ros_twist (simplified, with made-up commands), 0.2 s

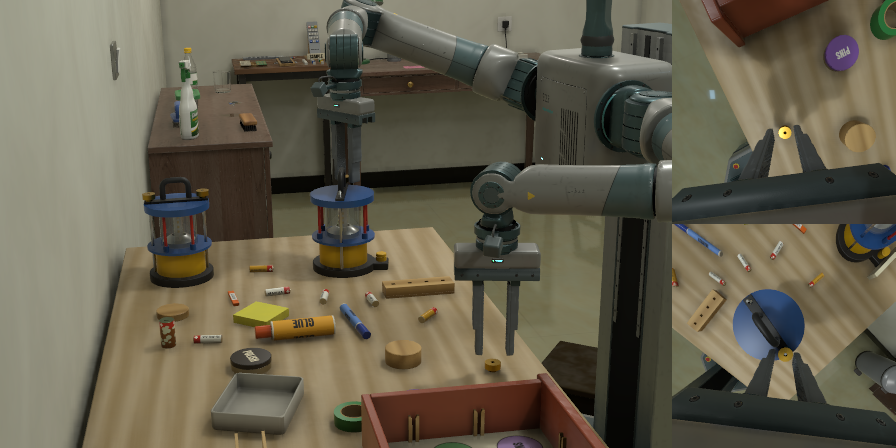R 537 -163 187, 0 0 -100, 44 -90 0, 32. L 486 454 48, 0 0 -100, 93 -37 0, 36. Base. Camera 1109 1727 688, -26 -92 -30, -96 28 -3

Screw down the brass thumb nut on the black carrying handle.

right_twist: {linear: {x: 0.015, y: -0.012, z: -0.002}, angular: {x: 0.04, y: 0.01, z: 2.04}}
right_gripper: {position: 0.032}
left_twist: {linear: {x: 0.000, y: 0.000, z: 0.000}, angular: {x: 0.00, y: 0.00, z: 0.00}}
left_gripper: {position: 0.036}
cmd_vel: {linear: {x: 0.000, y: 0.000}, angular: {z: 0.00}}
